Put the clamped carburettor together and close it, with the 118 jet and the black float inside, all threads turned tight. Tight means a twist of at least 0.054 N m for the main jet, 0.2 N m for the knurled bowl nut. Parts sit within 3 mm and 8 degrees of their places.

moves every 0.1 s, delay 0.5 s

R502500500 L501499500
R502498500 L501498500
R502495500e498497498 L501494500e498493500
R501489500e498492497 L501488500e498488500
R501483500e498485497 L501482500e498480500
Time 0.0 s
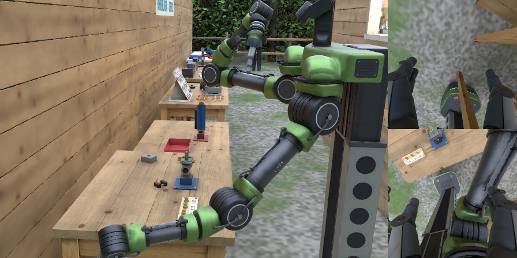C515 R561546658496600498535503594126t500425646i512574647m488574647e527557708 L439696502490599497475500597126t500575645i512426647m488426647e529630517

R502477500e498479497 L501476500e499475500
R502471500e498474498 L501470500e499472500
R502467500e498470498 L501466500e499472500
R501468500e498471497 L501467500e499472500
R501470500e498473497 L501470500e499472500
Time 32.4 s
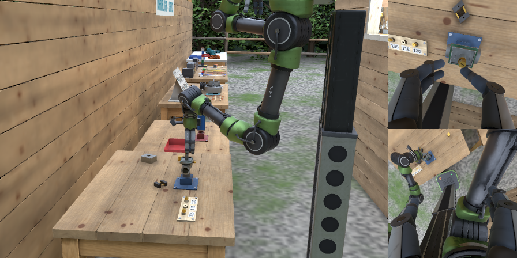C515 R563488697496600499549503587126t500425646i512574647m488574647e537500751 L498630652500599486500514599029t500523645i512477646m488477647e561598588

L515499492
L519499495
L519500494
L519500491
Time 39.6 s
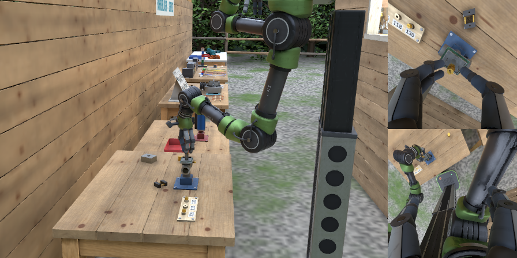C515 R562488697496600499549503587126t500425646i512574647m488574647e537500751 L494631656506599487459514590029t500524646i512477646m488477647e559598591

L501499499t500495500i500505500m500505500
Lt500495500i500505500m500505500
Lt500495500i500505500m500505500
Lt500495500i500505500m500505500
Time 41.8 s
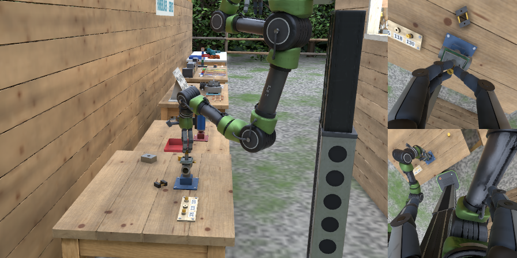C515 R563488697496600499549503587126t500425646i512574647m488574647e537500751 L494631656503599486479514597000t500509645i512493646m488492646e558597591

L501499498500520500500
L501499498500519500500
L501499498500518500500
L501499498500514500500
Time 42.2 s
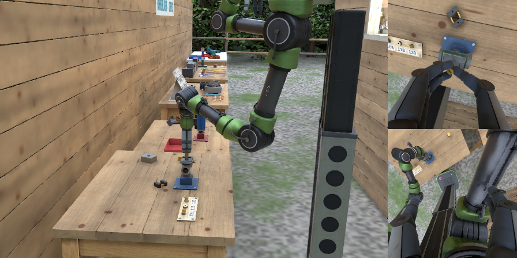C515 R563488697496600499549503587126t500425646i512574647m488574647e537500751 L494631656500599486502514599000t500509645i512493646m488493646e557597592

hold
hold
hold
hold
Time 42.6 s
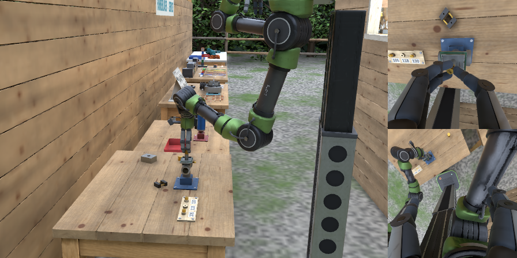C515 R563488697496600499549503587126t500425646i512574647m488574647e537500751 L494631656497599487523514596000t500509645i512493646m488494646e556597593

L500498498
Lt500493496i500505497m500503498
L500497498t500505499i500495499m500493500
Lt500513501i500488501m500485501
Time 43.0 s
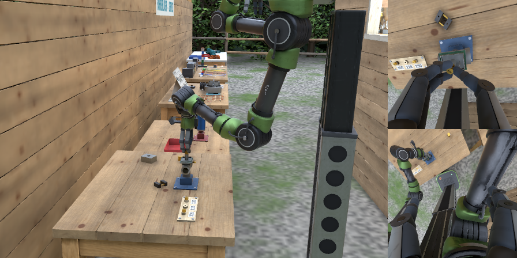C515 R563488697496600499549503587126t500425646i512574647m488574647e537500751 L495631656496599487532514594000t500509645i512492646m488494646e555596593

L500496498t500514501i500487501m500484501
Li500490501m500486501
Lt500504500i500496500m500495500
L501499499
Lm500501500
Lm500501500
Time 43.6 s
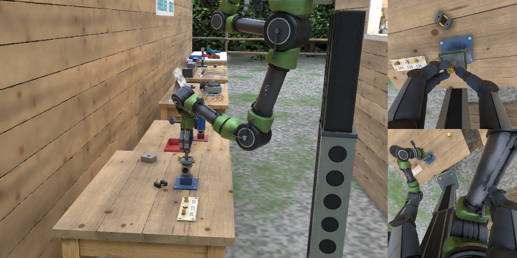C515 R563488697496600499549503587126t500425646i512574647m488574647e537500751 L494631656496599487532514594014t500516645i512485646m488486646e555596593

Lm500501500
hold
L500495498t500509500i500491500m500492500
L498488498t500517500i500482500m500483500
L487486496t500517500i500482500m500482500
L471492493
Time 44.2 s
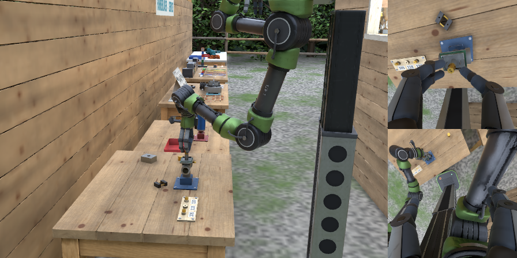C515 R563488697496600499549503587126t500425646i512574647m488574647e537500751 L494630656496599487532514594028t500523645i512479647m488478647e555596593

L458504489501502500500
L452516488501506500500
L454524488503511499500
L460529489504516498500
L467533491505520497500
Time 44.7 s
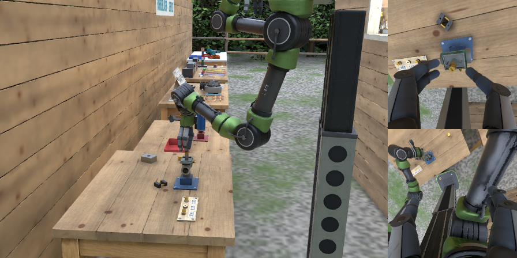C515 R563488697496600499549503587126t500425646i512574647m488574647e537500751 L492627656496599487532514594059t500539645i512463647m488463647e552595595

L473536492505522497500
L479539493505523498500
L485540495505522498500
L490538496505520498500
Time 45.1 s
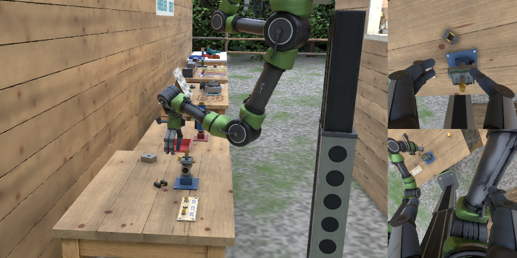C515 R562488697496600499549503587126t500425646i512574647m488574647e537500751 L479631653496599488537513592065t500542645i512460647m488459647e545593596

L494532497504517498500
L497523498503513498500
L500515498502508499500
L500508498
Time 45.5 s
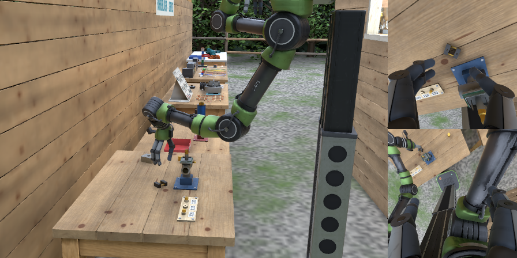C515 R563488697496600499549503587126t500425646i512574647m488574647e537500751 L468645651497600495560506579065t500542645i512459647m488459647e535588598

L501504498501502500500
hold
hold
hold
